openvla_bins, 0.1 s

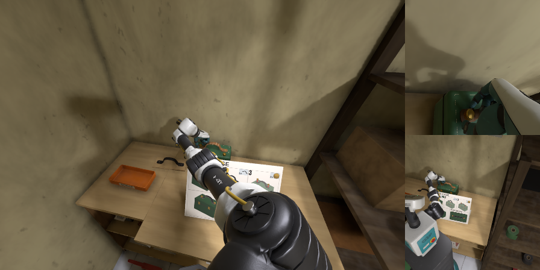R -11 61 956, 0 80 60, 71 -42 56, 14, tips 15 26 124, 15 68 125, 6 43 74, -10 40 66, -21 39 60. Base. Head -54 37. Camera 1568, 0 -80 -60

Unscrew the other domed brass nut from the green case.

128 128 128 128 128 128 33 128 131 128 128 124 128 128 128 128 128 128 128 128 128 128 128 128 128 128 128
